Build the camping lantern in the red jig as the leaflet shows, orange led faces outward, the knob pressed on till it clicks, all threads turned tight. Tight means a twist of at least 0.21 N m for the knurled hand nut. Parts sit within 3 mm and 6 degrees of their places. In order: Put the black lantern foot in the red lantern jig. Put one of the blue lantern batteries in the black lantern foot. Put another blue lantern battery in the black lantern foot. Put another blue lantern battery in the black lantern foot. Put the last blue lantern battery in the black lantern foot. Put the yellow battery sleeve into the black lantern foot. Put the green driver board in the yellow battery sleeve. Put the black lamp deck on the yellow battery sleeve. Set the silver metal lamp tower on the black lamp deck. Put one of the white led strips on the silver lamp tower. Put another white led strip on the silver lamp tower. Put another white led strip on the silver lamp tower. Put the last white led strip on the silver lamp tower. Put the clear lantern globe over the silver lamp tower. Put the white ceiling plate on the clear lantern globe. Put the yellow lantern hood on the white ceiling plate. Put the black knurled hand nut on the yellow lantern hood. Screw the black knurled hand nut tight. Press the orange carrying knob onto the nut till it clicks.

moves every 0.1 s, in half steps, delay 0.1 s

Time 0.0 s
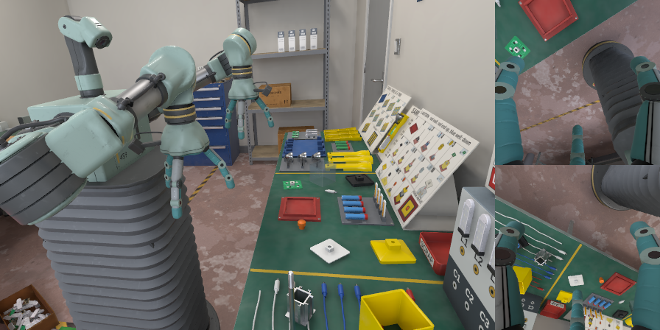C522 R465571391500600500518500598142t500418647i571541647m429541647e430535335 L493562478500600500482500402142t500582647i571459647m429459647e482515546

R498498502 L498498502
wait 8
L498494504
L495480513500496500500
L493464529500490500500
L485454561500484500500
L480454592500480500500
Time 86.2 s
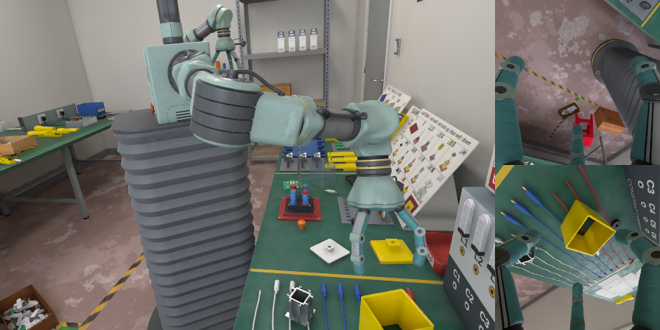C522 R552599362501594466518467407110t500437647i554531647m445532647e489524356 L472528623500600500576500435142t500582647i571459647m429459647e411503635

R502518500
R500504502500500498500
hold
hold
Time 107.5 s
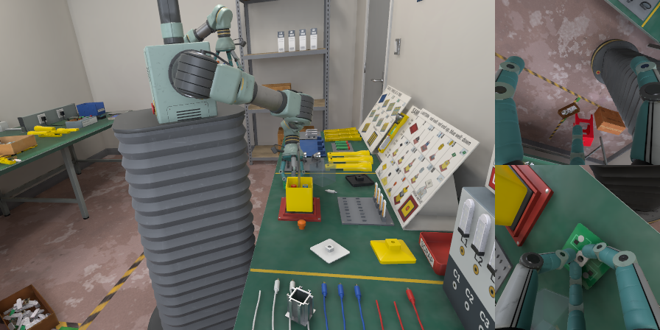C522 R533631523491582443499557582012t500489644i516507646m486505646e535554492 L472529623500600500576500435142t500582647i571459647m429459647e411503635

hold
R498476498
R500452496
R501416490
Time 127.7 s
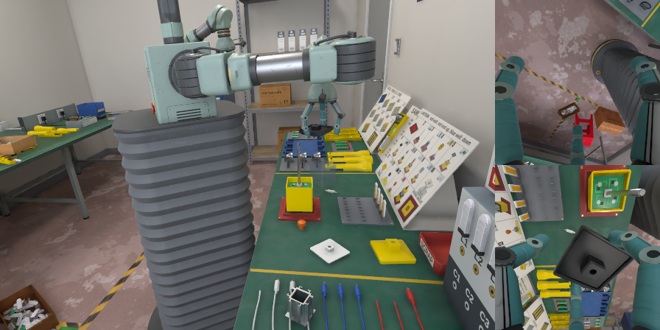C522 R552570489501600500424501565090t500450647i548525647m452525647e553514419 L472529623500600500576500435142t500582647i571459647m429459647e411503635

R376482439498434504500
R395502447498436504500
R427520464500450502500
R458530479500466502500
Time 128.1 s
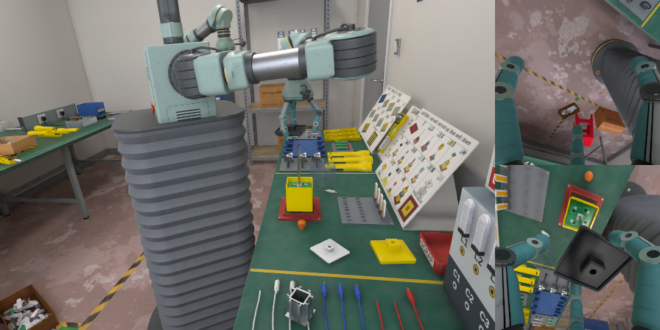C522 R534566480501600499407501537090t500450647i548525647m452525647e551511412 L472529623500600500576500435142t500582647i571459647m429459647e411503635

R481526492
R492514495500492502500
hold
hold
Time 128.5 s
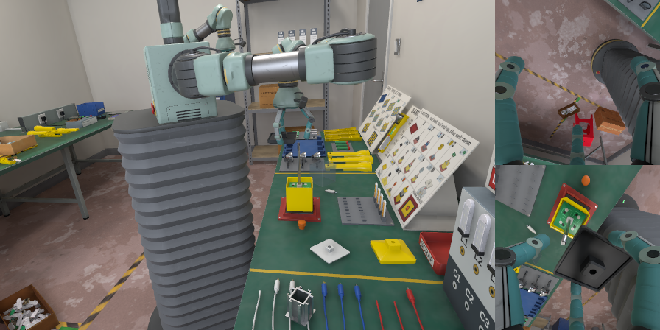C522 R527570476500600499402501519090t500450647i548525647m452525647e551514411 L472529623500600500576500435142t500582647i571459647m429459647e411503635

hold
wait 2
R502500500
hold
hold
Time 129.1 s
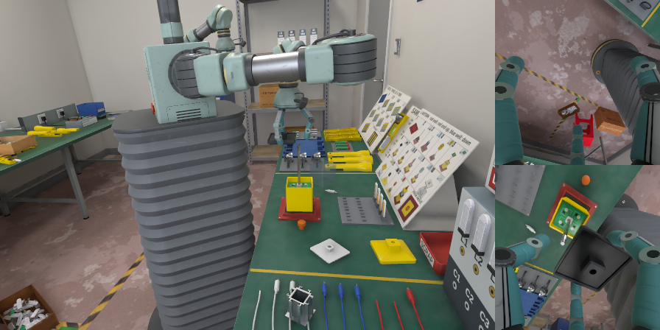C522 R527571476500600499402500518090t500450647i548525647m452525647e551514411 L472529623500600500576500435142t500582647i571459647m429459647e411503635

hold
hold
R517498492
R535498490500500502500
R554498486500498504500
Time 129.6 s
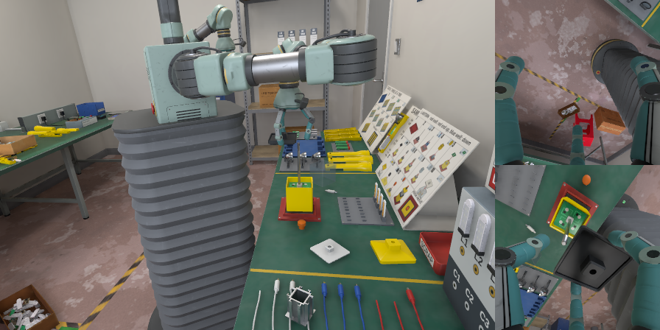C522 R527571477500600499402500518090t500450647i548525647m452525647e551514411 L472529623500600500576500435142t500582647i571459647m429459647e411503635

R558498484
R548502485
R533508489
R515514494500500500500
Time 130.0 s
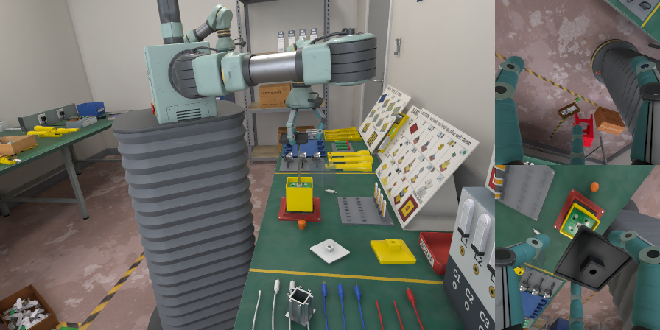C522 R537571475498600499401498517090t500450647i548525647m452525647e549513406 L472529623500600500576500435142t500582647i571459647m429459647e411503635

R504516496
R500518498
R498518498
hold
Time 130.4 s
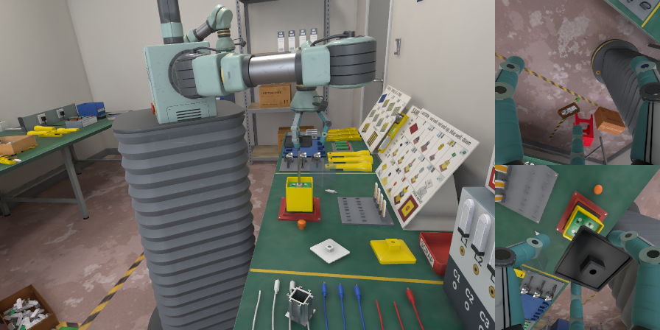C522 R539574474498600499401498517090t500450647i548525647m452525647e548515405 L472529623500600500576500435142t500582647i571459647m429459647e411503635

hold
R498500498
hold
hold
R500518498501500508500
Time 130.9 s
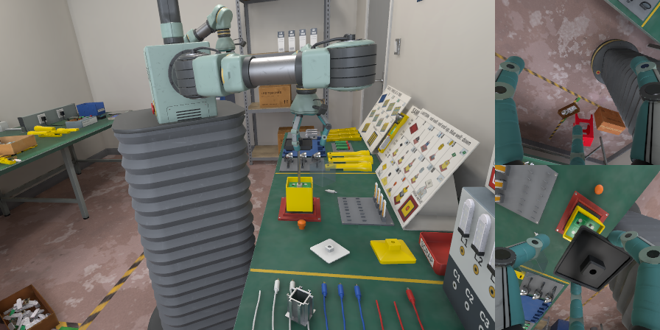C522 R539576474498600499401498517090t500450647i548525647m452525647e548516405 L472529623500600500576500435142t500582647i571459647m429459647e411503635

R500536498502500518500
R502556496505500527500
R502564496507500531500
R502568496507500531500
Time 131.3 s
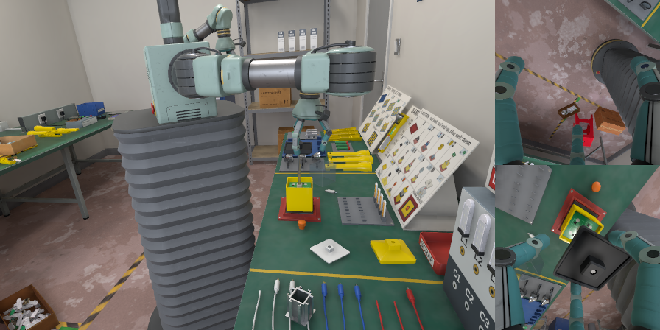C522 R539581474490599499402490517090t500450647i548525647m452525647e548520404 L472529623500600500576500435142t500582647i571459647m429459647e411503635

R502570496507500531500
R502568498505500531500
R500568498505500529500
R500564498504500521500
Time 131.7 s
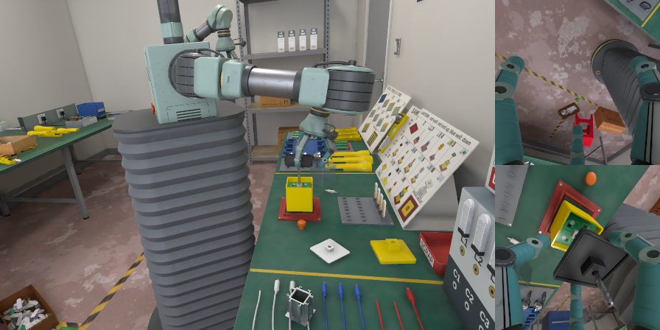C522 R539592474472596503405472516090t500450647i548525647m452525647e547529403 L472529623500600500576500435142t500582647i571459647m429459647e411503635

R498562498503500512500
R498556498
R498550498500500498500
R498540498
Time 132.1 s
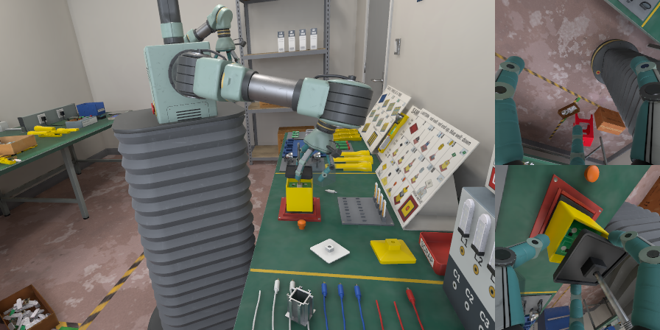C522 R539603474462593504409462515090t500450647i548525647m452525647e546535404 L472529623500600500576500435142t500582647i571459647m429459647e411503635

R498528498
R498520498
R498514498
R498510498
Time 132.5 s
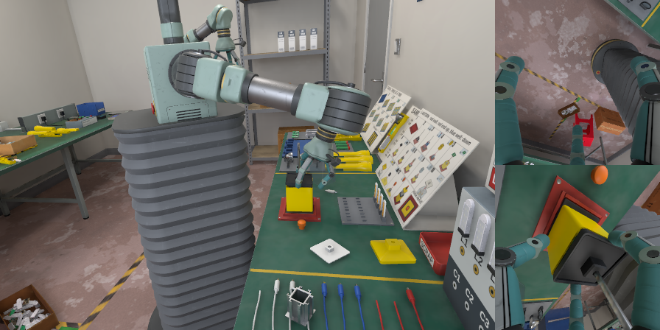C522 R539609474464593504408463515090t500450647i548525647m452525647e545538405 L472529623500600500576500435142t500582647i571459647m429459647e411503635

hold
hold
R498500498
hold
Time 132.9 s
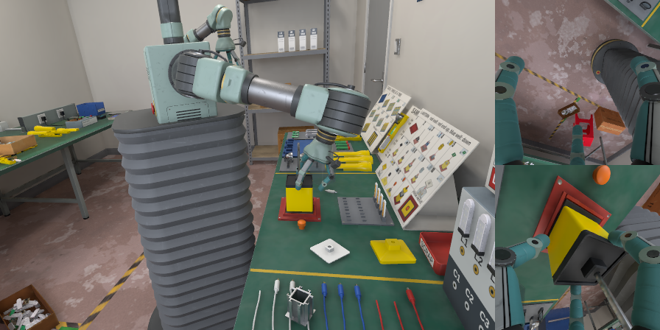C522 R539611474464593504408463515089t500450647i548525647m452525647e545539405 L472529623500600500576500435142t500582647i571459647m429459647e411503635

hold
Rt500499500i493499500m507499500
Rt500495500i497502500m502502500
Rt500490500i503505500m497505500
Rt500490500i504505500m496506500
Ri504505500m496505500
hold
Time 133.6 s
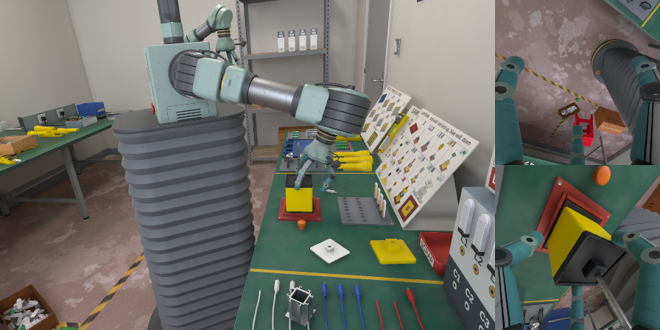C522 R539611474464593504408463515102t500441647i551529647m449529647e545539405 L472529623500600500576500435142t500582647i571459647m429459647e411503635

Ri501501500m499501500
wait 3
R498474498
R498450498
R500416498
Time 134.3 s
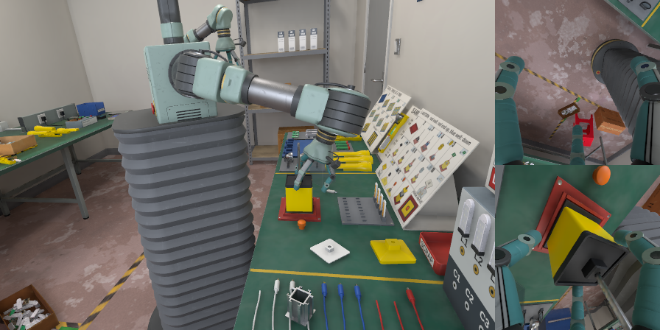C522 R539610474464593504408464515106t500439647i553531647m447531647e545539405 L472529623500600500576500435142t500582647i571459647m429459647e411503635

R498396498
R498382498
R498376498
R498378498
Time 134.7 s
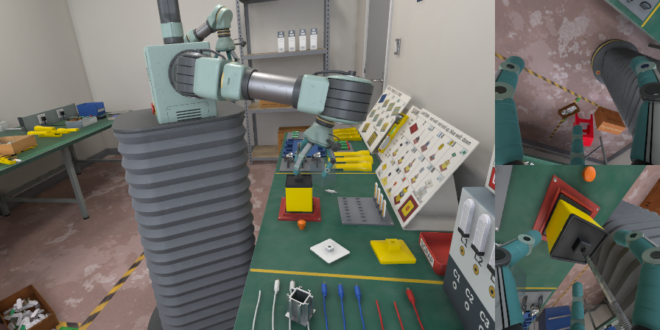C522 R539597474464593504408464516106t500439647i553531647m447531647e546531403 L472529623500600500576500435142t500582647i571459647m429459647e411503635

R498384498t500505500i497498500m503498500
R498404498t500513500i490494500m510494500
R498428498t500512500
R498456498i490494500m510494500
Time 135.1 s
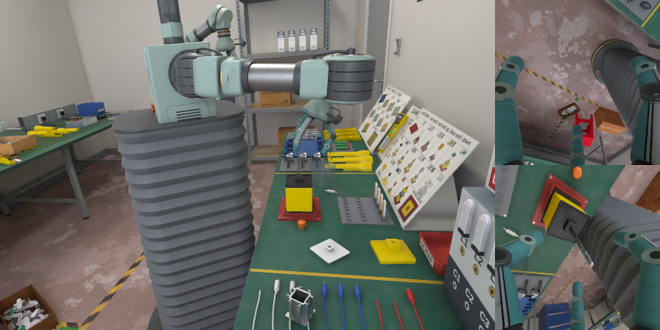C522 R539576474464593504408464515098t500444647i550529647m450529647e547521402 L472529623500600500576500435142t500582647i571459647m429459647e411503635

Rt500503500i490494500m510494500
Rt500502500i496497500m504497500
Rt500504500i496497500m504497500
Rt500504500i497498500m503498500
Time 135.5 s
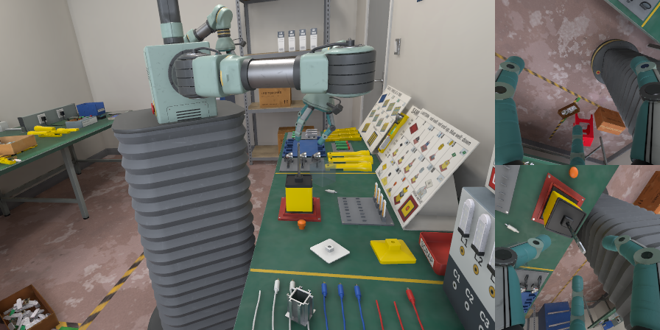C522 R539571474464593504408464515075t500452647i538522647m461522647e547518402 L472529623500600500576500435142t500582647i571459647m429459647e411503635

Rt500505500
Rt500502499i497498499m503498499
Rt500503500i499500500m501500500 B498496500
B491486500
